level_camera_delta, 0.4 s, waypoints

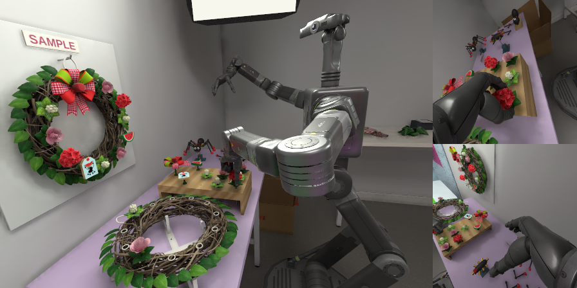R 46 27 1246, 7 88 -48, -99 0 -14, 96, tips 15 -12 123, 21 106 124, 4 106 125, -13 107 122, -28 104 102. L 52 360 740, -1 100 0, 9 0 -100, 37, tips 15 -19 124, 23 -71 126, 6 -70 125, -10 -41 63, -21 -40 57. Base. Camera 404, -2 27 96, 100 7 0

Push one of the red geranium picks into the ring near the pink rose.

R500500500500500500500 L495407491500500500497t500498499i500501500m500500500r500500501l500500500 B500500500
